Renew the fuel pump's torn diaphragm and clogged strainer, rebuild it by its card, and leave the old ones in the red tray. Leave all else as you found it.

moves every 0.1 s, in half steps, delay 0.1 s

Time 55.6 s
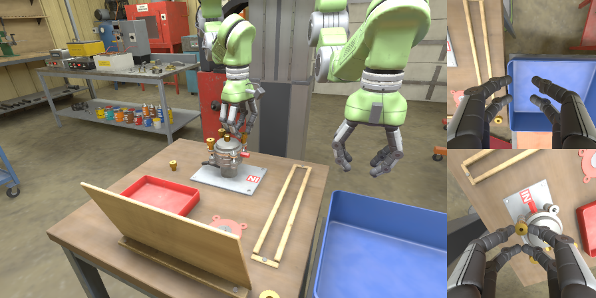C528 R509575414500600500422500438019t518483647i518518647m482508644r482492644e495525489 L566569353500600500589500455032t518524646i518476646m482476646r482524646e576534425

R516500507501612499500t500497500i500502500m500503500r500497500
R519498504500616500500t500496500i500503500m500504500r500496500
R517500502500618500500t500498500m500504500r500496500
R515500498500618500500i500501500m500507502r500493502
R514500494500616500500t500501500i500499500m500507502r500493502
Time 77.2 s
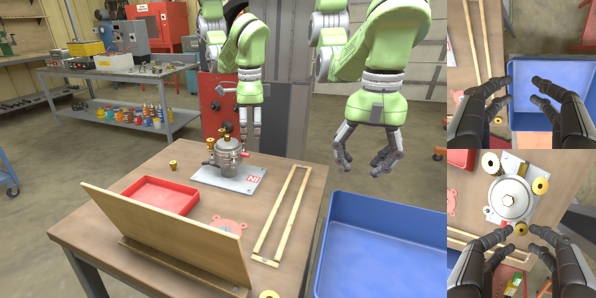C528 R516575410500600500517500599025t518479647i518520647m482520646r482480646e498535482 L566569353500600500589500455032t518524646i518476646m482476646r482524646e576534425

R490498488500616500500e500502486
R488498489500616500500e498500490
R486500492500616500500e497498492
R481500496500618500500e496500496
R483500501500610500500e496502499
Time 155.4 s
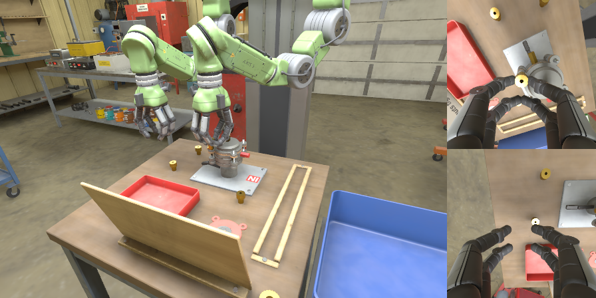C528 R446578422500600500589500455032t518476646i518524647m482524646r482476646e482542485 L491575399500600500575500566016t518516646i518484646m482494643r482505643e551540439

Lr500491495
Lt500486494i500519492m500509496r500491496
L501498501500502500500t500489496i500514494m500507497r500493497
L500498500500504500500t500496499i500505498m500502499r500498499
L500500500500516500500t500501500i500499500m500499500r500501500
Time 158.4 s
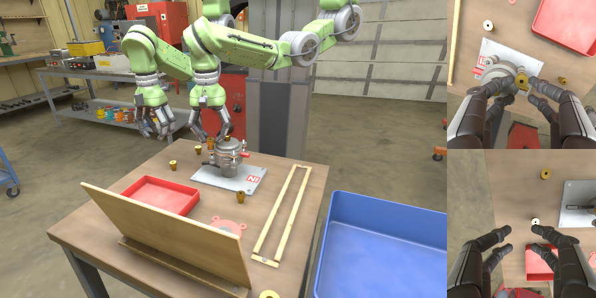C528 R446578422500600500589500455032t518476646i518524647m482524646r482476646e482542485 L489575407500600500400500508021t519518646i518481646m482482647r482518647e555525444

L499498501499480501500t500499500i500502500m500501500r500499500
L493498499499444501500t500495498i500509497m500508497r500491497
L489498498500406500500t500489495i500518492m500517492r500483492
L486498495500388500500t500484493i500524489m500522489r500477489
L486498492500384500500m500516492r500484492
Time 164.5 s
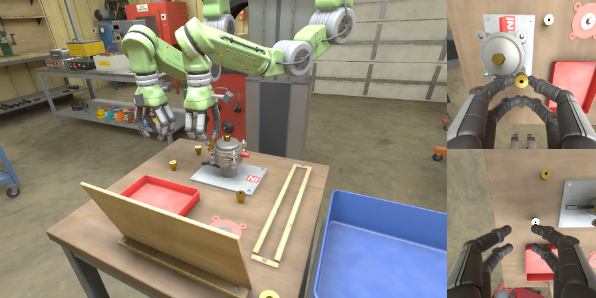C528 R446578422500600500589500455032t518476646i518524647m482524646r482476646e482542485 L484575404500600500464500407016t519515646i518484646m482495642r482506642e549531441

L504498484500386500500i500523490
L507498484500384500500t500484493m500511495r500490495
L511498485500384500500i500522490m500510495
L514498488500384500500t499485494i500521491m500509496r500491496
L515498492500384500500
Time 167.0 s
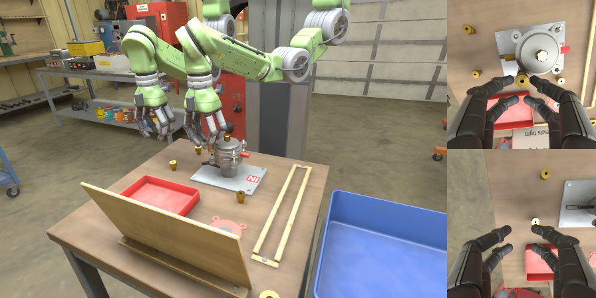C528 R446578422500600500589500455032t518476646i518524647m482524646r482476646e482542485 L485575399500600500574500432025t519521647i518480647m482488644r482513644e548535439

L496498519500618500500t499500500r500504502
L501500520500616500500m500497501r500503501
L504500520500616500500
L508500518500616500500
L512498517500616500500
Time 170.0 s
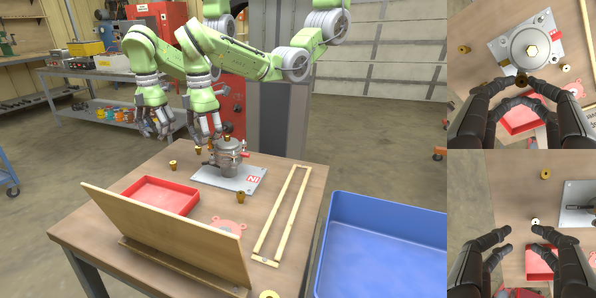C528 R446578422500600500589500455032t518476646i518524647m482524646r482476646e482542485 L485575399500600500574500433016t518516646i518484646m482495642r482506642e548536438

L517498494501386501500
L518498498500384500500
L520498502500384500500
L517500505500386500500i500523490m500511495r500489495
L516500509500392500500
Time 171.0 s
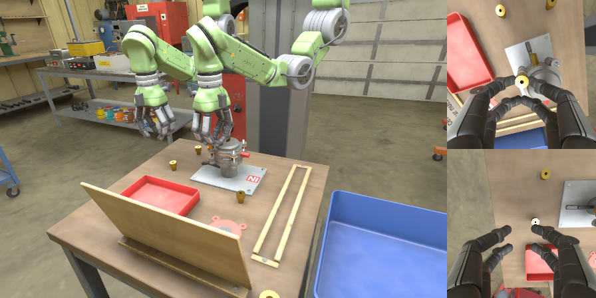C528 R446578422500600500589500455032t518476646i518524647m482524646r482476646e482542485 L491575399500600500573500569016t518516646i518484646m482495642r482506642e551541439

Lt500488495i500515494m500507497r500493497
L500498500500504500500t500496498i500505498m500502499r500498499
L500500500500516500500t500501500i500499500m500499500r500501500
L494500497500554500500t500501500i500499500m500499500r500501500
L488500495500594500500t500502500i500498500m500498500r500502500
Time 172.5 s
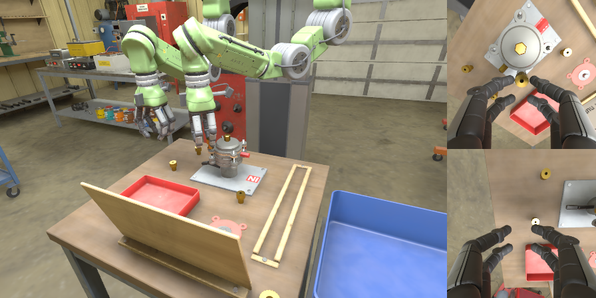C528 R446578422500600500589500455032t518476646i518524647m482524646r482476646e482542485 L484575402500600500517500401025t519521647i518480647m482482646r482519646e548532440

L508500518499616501500r500501501
L512500517500616500500
L515498514500616500500
L517498511500618500500
L520500508500618500500
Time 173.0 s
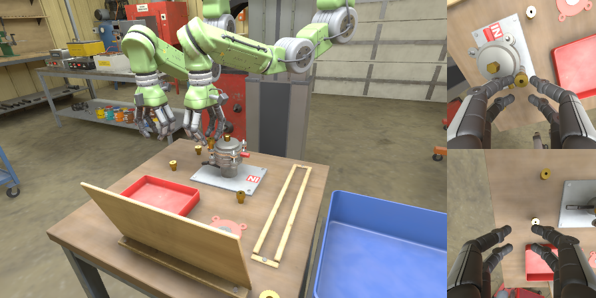C528 R446578422500600500589500455032t518476646i518524647m482524646r482476646e482542485 L486575407500600500413500450025t519521647i518480647m482480646r482520647e553528444

L519500504500608500500
L513498501500568500500
hold
hold
hold
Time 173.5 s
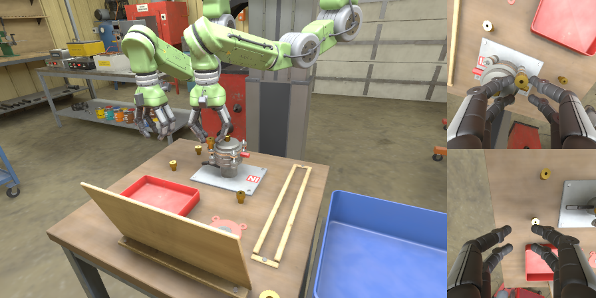C528 R446578422500600500589500455032t518476646i518524647m482524646r482476646e482542485 L489575407500600500401500511025t519521647i518480647m482480646r482520647e555526444

L501500501500496500500t500495500i500505500m500504501r500494500
L501498501500492500500
L500498503500488500500t500495500i500505500m500504500
L499498501500480500500t500497499i500505498m500505498r500495498
L492500500500444500500t500491496i500515494m500513494r500487494
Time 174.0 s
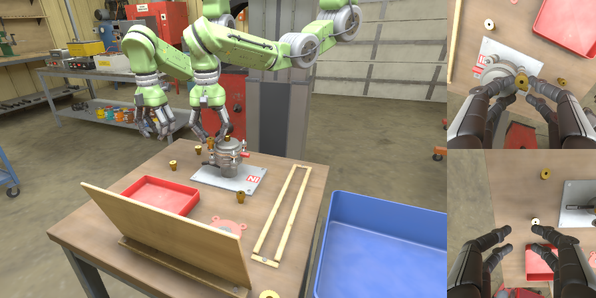C528 R446578422500600500589500455032t518476646i518524647m482524646r482476646e482542485 L489575407500600500400500506019t519517647i518482647m482484647r482515647e555526444

L487500499500406500500t500485493i500522490m500519491r500480490
L486498495500388500500i500522490m500516492
L486498492500386500500t500485493i500523489m500512494
L488498489500384500500
L492498488499384501500r500489494
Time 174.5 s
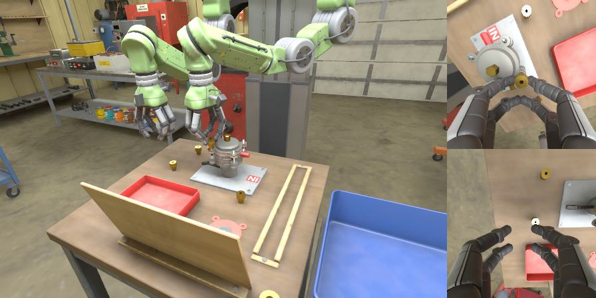C528 R446578422500600500589500455032t518476646i518524647m482524646r482476646e482542485 L485575406500600500428500431016t519515646i518484646m482494642r482505642e551530442

L495498485499384501500
L499498483500386500500
L504498484500386500500
L507498484500386500500
L511498485500384500500
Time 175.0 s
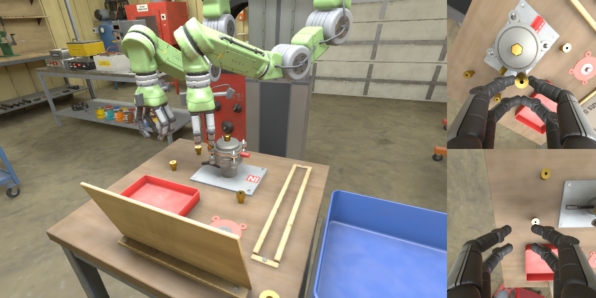C528 R446578422500600500589500455032t518476646i518524647m482524646r482476646e482542485 L484575401500600500528500404016t519516646i518484646m482494642r482505642e548534440

L514498488500384500500
L515498492500386500500e503508497
L517498494500384500500
L518498498500384500500
L520498502500384500500
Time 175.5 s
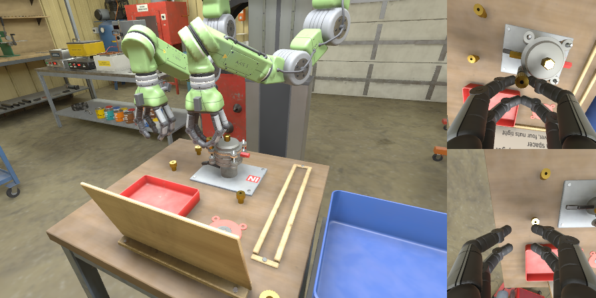C528 R446578422500600500589500455032t518476646i518524647m482524646r482476646e482542485 L488575398500600500598500481016t519516646i518484646m482494642r482505642e549537438

L519498506500384500500
L516496509500392500500
L510486507500434500500
L506474503
L504460501500504500500
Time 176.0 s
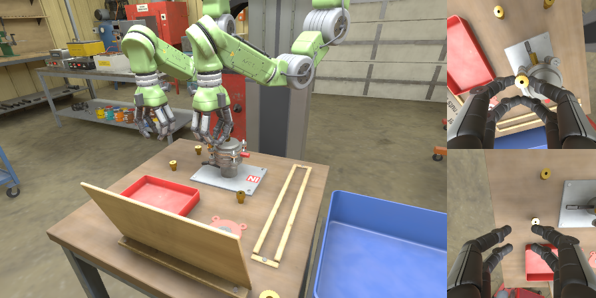C528 R446578422500600500589500455032t518476646i518524647m482524646r482476646e482542485 L491574399500600500573500568016t519516646i518484646m482494642r482505642e551540439

L506452503500518500500
L512454505500544500500
L517462508500568500500
L520476511500584500500
L523490513500594500500
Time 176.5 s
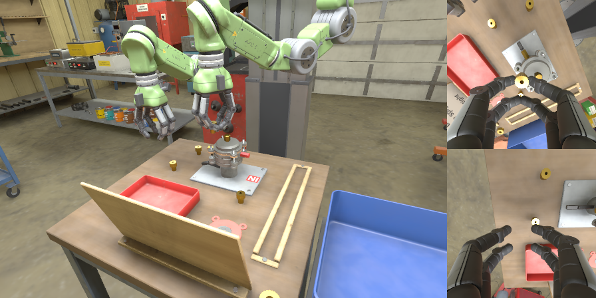C528 R446578422500600500589500455032t518476646i518524647m482524646r482476646e482542485 L493563400500600500590500544016t519516646i518484646m482494642r482505642e553529441

L523498516501598499500
L523500519501598499500
L523500522500596500500
L523500525500596500500
L526500527500598500500
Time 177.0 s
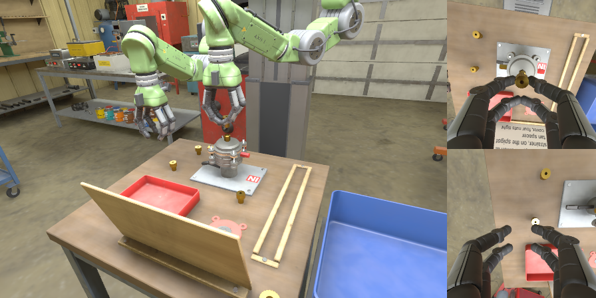C528 R446578422500600500589500455032t518476646i518524647m482524646r482476646e482542485 L499562405500600500590500456016t519516646i518484646m482494642r482505642e560524445

L528500529500598500500
L529500530500598500500e530500520
L531500531500596500500e530506520
L535502533499598499500e533506523
L538500533499598499500e536504523
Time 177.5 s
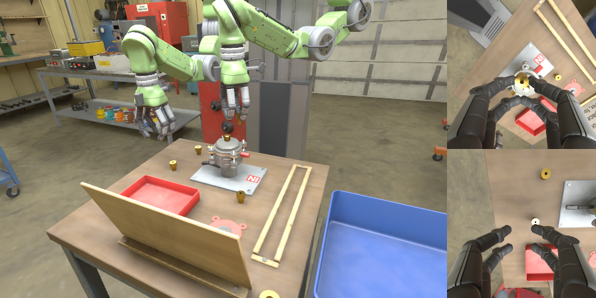C528 R446578422500600500589500455032t518476646i518524647m482524646r482476646e482543485 L506562413499600500519500402016t519516646i518484646m482494642r482505642e569523452

L541500533501596499500e538504521
L542500531501598499500e539502523
L545502528500598500500e540506524
L548502528500598500500e543506524
Re500498500 L550508525500596497500e545508525
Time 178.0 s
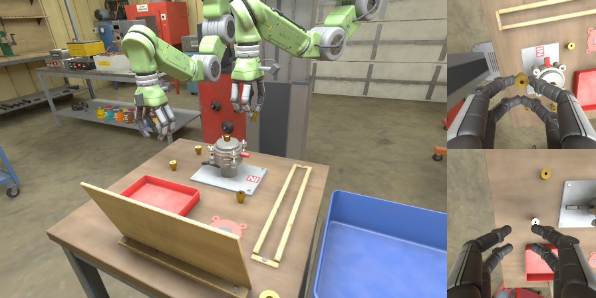C528 R446578422500600500589500455032t518476646i518524647m482524646r482476646e482543485 L517563421499600500433499426016t519516646i518484646m482494642r482505642e580525459

L549518524500594497500e545506525
L543540518500582500500
L534562513500566500500
L522578509501542499500
L512586505500520500500
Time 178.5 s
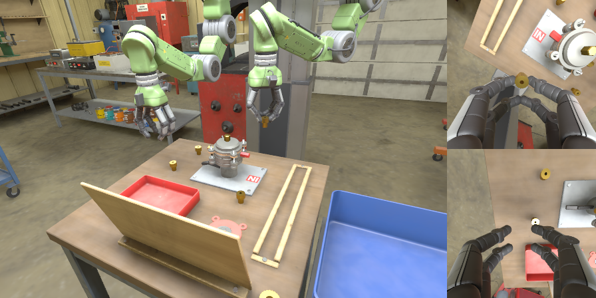C528 R447578422500600500589500455032t518476646i518524647m482524646r482476646e482542485 L529571426500600500400500497016t519516646i518484646m482494642r482505642e592529466

L504586501
L501586501500502500500
L501576501
L501564501
L501546501
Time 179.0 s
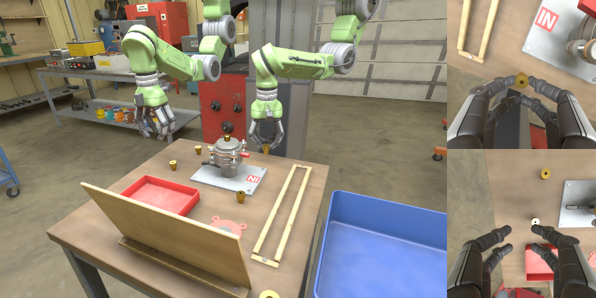C528 R446578422500600500589500455032t518476646i518524647m482524646r482476646e482542485 L530597427501600501400500507016t519516646i518484646m482494642r482505642e595539468

L501526501
L501510501
hold
hold
hold
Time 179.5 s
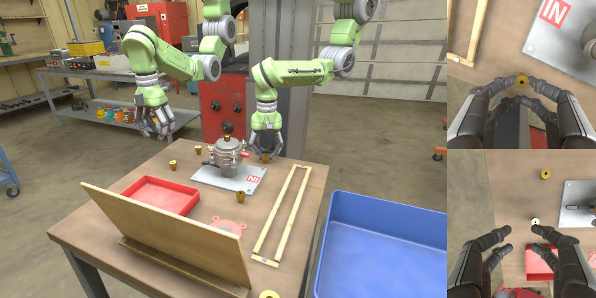C528 R446578422500600500589500455032t518476646i518524647m482524646r482476646e482542485 L530602427500600500400500507016t519516646i518484646m482494642r482505642e595540468

Lt500492497i500511496m500506498r500494498
Lt500499500i500501500m500501500r500499500
Lt500501500i500499500m500499500r500501500
Lt500502500i500499500m500499500r500501500
Lt500502499i500499499m500498499r500502499
L500498503t500502500i500498500m500497500r500503500
L500486503t500508500i500492500m500487502r500514502
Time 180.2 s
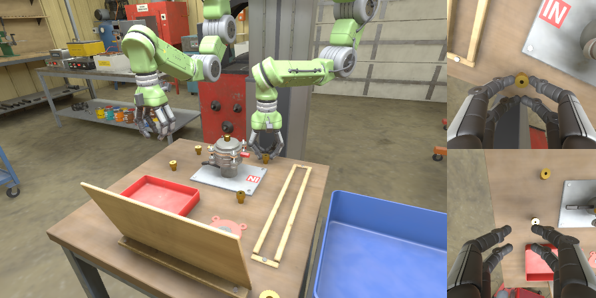C528 R446578422500600500589500455032t518476646i518524647m482524646r482476646e482542485 L530602427500600500400500507021t519519646i518482646m482491642r482507642e595540468

L501470501t500514500i500486500m500480503r500521503
L500452500499498501500t500518500i500482500m500476503r500525503
L499434499499494501500t500518500i500481500m500476502r500525502
L496422499500484500500t500518500i500481500m500478501r500523501
L490422496501470499500t500513500i500486500m500483500r500517500
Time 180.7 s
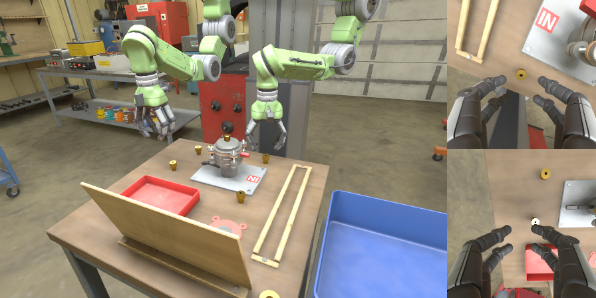C528 R446578422500600500589500455032t518476646i518524647m482524646r482476646e482542485 L530592427499600500400499505058t519538646i518464646m482467646r482533646e595537468

L478428488500448497500i500491500
L471438481500426497500m500495500r500505500
L467456480500412500500
L464474477500406500500e458494475
L464484477500406500500e461486477
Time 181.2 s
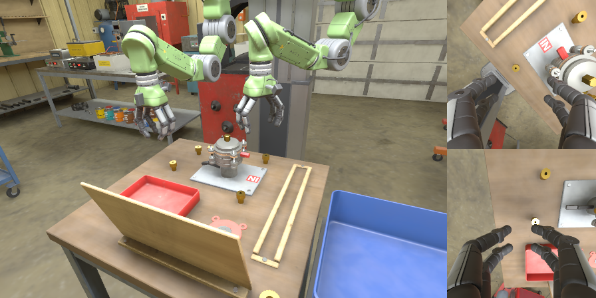C528 R446578422500600500589500455032t518476646i518524647m482524646r482476646e482542485 L523573422500600500418500443085t519550646i518450647m482450646r482550646e584533461

L464486477500404500500
L465486479500404500500
L465486479499404501500
L464484477499404501500
L464486477500404500500
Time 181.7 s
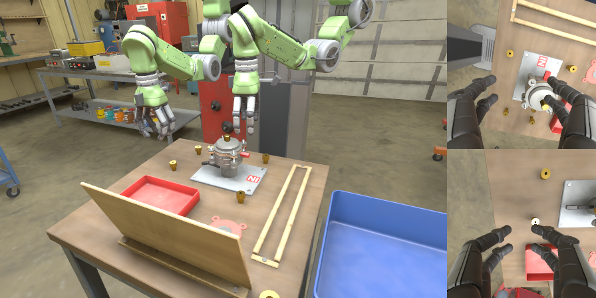C528 R446578422500600500589500455032t518476646i518524647m482524646r482476646e482542485 L514570416500600500485500401085t519550646i518450647m482450646r482550647e575533455

L464486477500404500500
L465486479499404501500
L465492479499406501500
L468504481499414501500
L477524487500436503500
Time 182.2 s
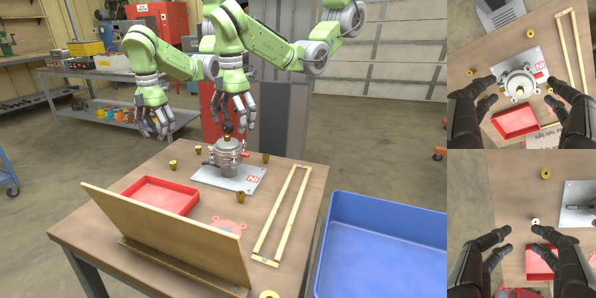C528 R446578422500600500589500455032t518476646i518524647m482524646r482476646e482542485 L504567409500600500569500427085t519550646i518450647m482450646r482550647e564532448

L487544491501460501500
L496556496500480500500
L500558500
L503542503
L503526503
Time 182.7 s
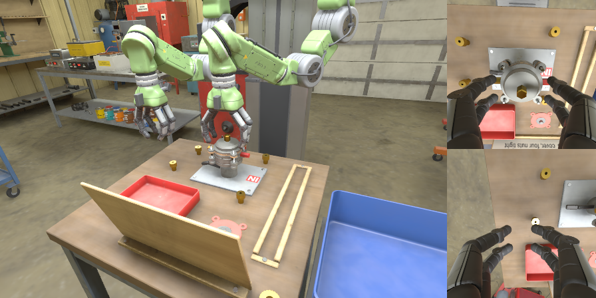C528 R446578422500600500589500455032t518476646i518524647m482524646r482476646e482542485 L500579406501600500590500456085t519550646i518450647m482450646r482550647e561542446

hold
L501502501
hold
hold
Lt500495500i500503500m500503500r500497500
L503498500t500493500i500508500m500509500r500491500
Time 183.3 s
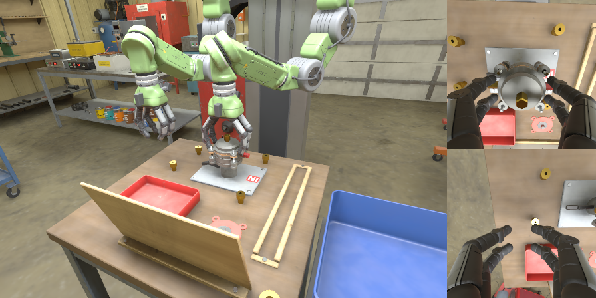C528 R446578422500600500589500455032t518476646i518524647m482524646r482476646e482542485 L500583407500600500589500455085t519550646i518450647m482450646r482550647e561544446

Lt500491500i500512500m500512500r500488500
Lt500499500i500503500m500503500r500497500
Lt500492500i500513499m500513499r500488499
L501496501t500482498i500526496m500526496r500474496
L501488501t500476496i500534493m500534493r500466493
L501476501
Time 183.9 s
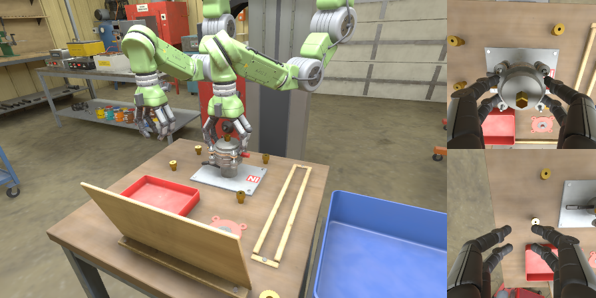C528 R446578422500600500589500455032t518476646i518524647m482524646r482476646e482542485 L500582406500600500589500455070t519543647i518457647m482458646r482543646e561544446

L506464500
L514460500
L541468494
L572480488
L597490481
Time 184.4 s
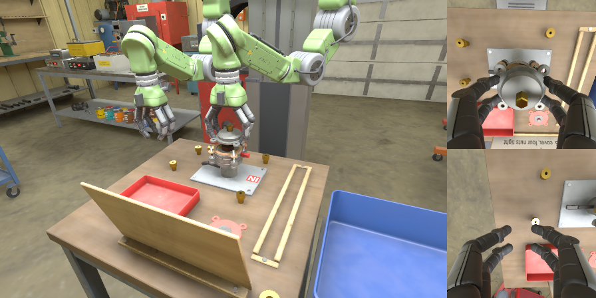C528 R446578422500600500589500455032t518476646i518524647m482524646r482476646e482542485 L506574405500600500589500455069t519542646i518458647m482458646r482542647e566539448

L611494478
L612498476
L611502478
L607516479
L597530481
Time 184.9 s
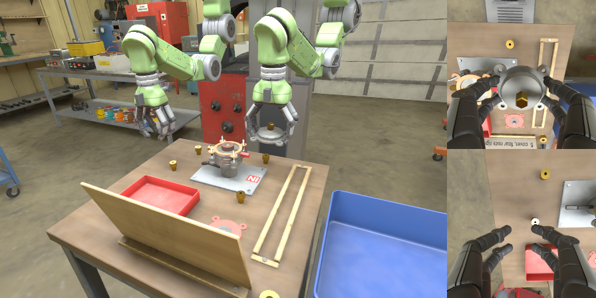C528 R447578422500600500589500455032t518476646i518524647m482524646r482476646e482542485 L532573400499600500589501455069t519542646i518458647m482458646r482542647e578538456

L574552485
L551568490
L527580495
L508582500
L503574503
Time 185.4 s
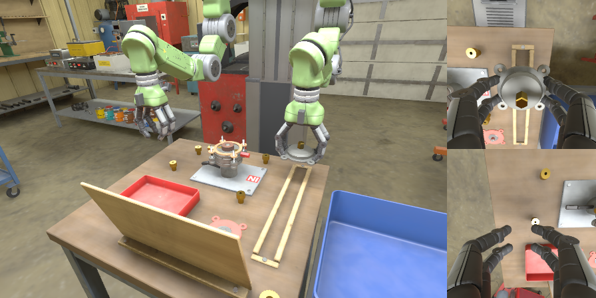C528 R447578422500600500589500455032t518476646i518524647m482524646r482476646e482542485 L550588397500600500589500455069t519542646i518458647m482458646r482542647e583546463

L500560503
L500542503
L500524503
L501510501
hold
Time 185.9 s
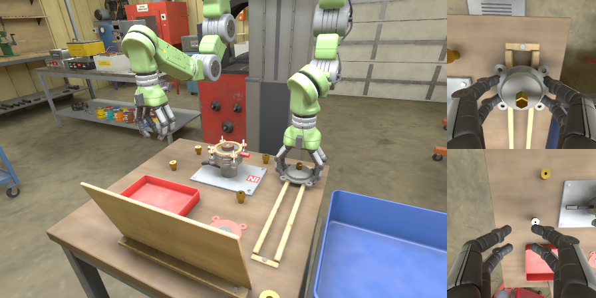C528 R446578422500600500589500455032t518476646i518524647m482524646r482476646e482542485 L550604397500600500589500455069t519542646i518458647m482458646r482542647e584550465

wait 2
Lt500489499i500517498m500517498r500483498
Lt500499500i500500501m500500501r500499500
Lt500501500i500499500m500499500r500501500
Lt500502500i500499500m500499500r500501500
Lt500502500i500499500m500499500r500502500
Lt500502500i500498500m500498500r500502500
L499488501t500506500i500493500m500493500r500507500
L499472501i500495500m500494500r500506500
